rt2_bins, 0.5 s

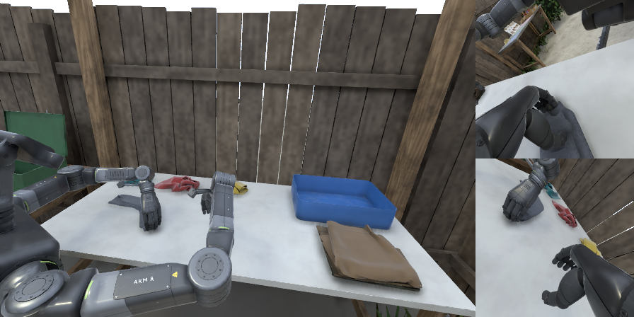R 594 -217 113, 0 0 -100, 51 86 0, 58, tips 15 10 124, 21 83 125, 4 83 125, -13 83 122, -28 86 109. L 502 55 15, 1 2 -100, 52 85 2, 53, tips 14 -11 124, 21 -80 126, 4 -79 125, -12 -80 122, -28 -81 109. Base. Camera 18 -696 641, 80 49 -35, 53 -84 4

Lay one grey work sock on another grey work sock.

0 128 128 128 128 128 128 101 128 128 128 128 128 128 128 128 128 128 128 128 128 128 128 131 133 128 129 127 128 158 128 124 129 128 134 128 128 134 128 128 135 128 128 133 128 128 128 128
